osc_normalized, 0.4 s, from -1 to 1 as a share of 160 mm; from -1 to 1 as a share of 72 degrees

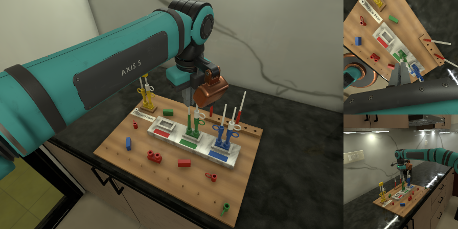R 706 -315 196, 0 0 -100, 71 -71 0, 4. Camera 286 -381 587, 66 19 -72, 22 -97 -6

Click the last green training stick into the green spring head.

[0.006, -0.004, 0.056, 0.000, 0.000, 0.000, 1.00]
